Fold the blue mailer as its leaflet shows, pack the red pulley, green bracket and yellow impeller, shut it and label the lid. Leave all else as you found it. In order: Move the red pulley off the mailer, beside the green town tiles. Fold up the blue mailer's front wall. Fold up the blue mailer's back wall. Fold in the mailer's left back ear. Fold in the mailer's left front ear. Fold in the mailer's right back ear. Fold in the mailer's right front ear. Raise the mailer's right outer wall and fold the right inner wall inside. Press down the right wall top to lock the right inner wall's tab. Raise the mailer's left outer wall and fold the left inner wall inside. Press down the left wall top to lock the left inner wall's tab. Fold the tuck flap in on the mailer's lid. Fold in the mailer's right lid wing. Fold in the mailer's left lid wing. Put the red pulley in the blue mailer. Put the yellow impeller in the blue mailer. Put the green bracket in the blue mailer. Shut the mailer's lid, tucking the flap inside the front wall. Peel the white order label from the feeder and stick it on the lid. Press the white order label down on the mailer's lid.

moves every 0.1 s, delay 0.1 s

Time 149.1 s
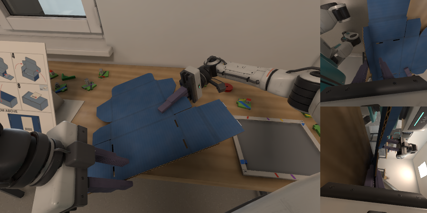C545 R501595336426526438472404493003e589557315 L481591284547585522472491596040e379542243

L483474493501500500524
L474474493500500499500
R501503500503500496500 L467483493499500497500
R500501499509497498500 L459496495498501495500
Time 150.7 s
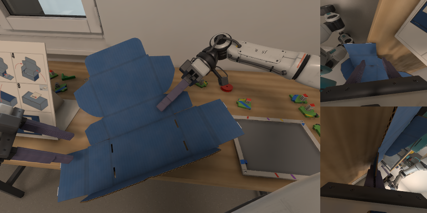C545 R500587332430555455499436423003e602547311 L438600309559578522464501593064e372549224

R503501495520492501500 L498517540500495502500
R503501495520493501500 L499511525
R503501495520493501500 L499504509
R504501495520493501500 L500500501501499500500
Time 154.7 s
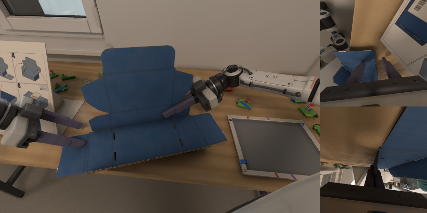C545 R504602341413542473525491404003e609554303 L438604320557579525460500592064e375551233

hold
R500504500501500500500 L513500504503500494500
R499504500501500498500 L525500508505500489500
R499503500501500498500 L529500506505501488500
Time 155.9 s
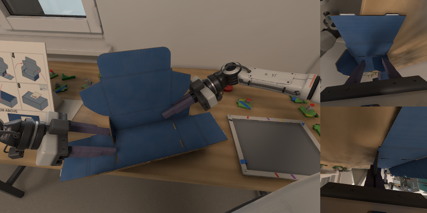C545 R503603340415546474525490404003e609553304 L467604314570565530460500592064e377557232

L530501518e515503529
L518500513e510502518
L502500504501501500492e502500504
L479500491501506500500
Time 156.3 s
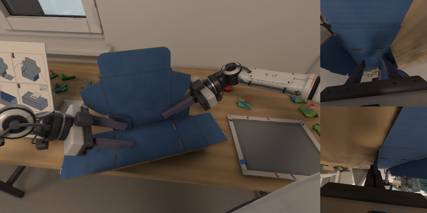C545 R503603340415546474524490403003e609553304 L474604318571565529462500593064e381558240

L459499480500511500500
L452498474500511499500
L453499472500508499500
L456500470500504500500
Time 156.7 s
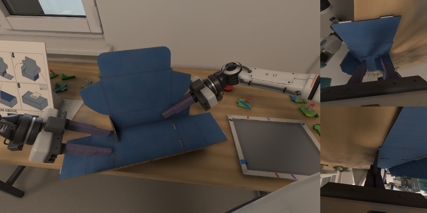C545 R503603340415546474524490403003e609553304 L457603309574564520474500597056e375557227

L461500468
L478501461
L496501455
L508502450
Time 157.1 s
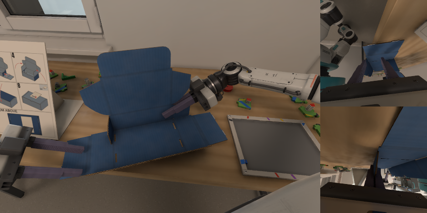C545 R503603340415546474524490403003e609553304 L447603292574564520475499597056e370554209

L513502451
L519501464
L525501481
L528501502e500504518
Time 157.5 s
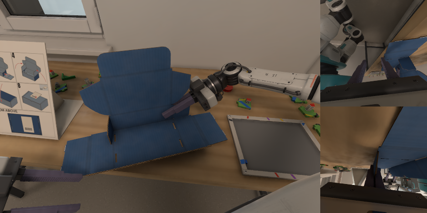C545 R503603340415546474524490403003e609553304 L454604277574564520475499597056e369550198

L527500518e501510533
L515500528
L503500531
L503499532
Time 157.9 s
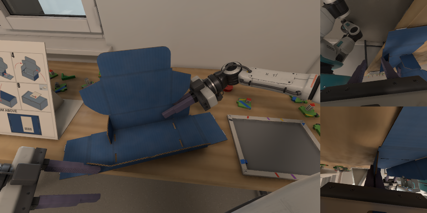C545 R503603341415547475523491403003e609553303 L462604288574564519475500597056e371554211

L511500530500500500490
L520500524
L526500518500500500474
L529500515
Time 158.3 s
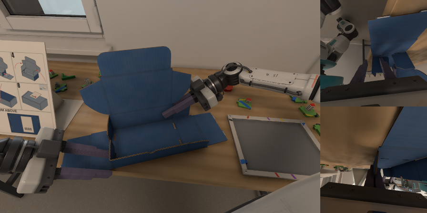C545 R504603340415547474525491404003e609553304 L469604297574565518476501597030e374558225

L527500515501499500470
L519500504
L509499496
L505499495
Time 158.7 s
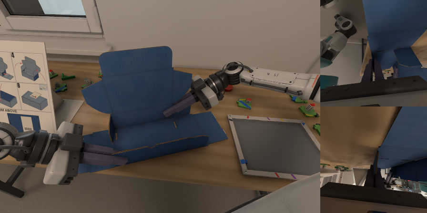C545 R504603341415547475524491403003e609553303 L477604299574565519475501597006e376559230

hold
hold
hold
L502500500500502499539
hold
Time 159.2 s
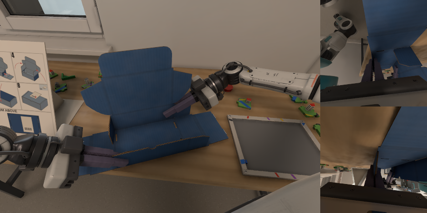C545 R504603341415547474524491403003e609553303 L477604298574565519474500597006e376559230

L503499500
hold
hold
L500501499500500500497
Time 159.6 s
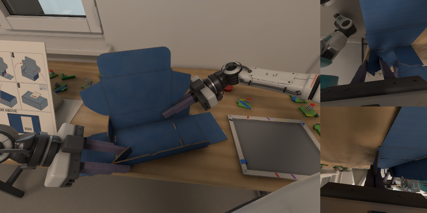C545 R503603340415547474525491404003e609553304 L477603298574564519475500597046e377559230

hold
hold
L499500500500500500496
hold
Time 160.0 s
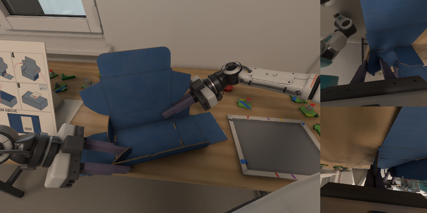C545 R503603340415547474524491403003e609553304 L477604298574564519475500597042e376559230

L500500500500500500503
hold
L496497504
L488492509
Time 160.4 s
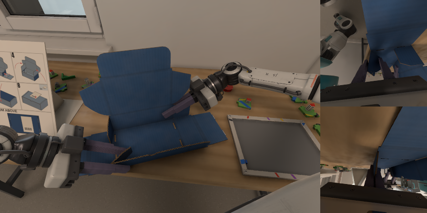C545 R503603340415546474524491403003e609553304 L477603299574564519475500597042e376559230

L483488508
L484488499
L487487491
L488487487
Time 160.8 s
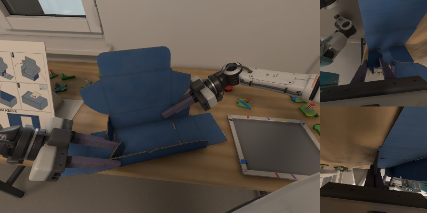C545 R503603340415546475524491403003e609553303 L470598299574564519475500597045e374556226

L488487490500503501500
L487485496500507503500
L488484503499511505500e502487516
L490482507498515507500
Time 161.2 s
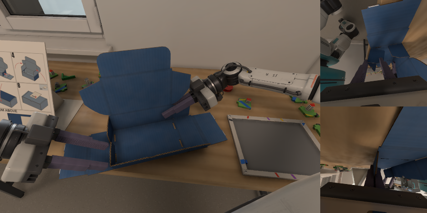C545 R503603340415546474524491403003e609553304 L465591297573567512484499599045e373552227

L493486508500516509497
L497493505504514511500
L499499503507513511500
L499501502508513511500
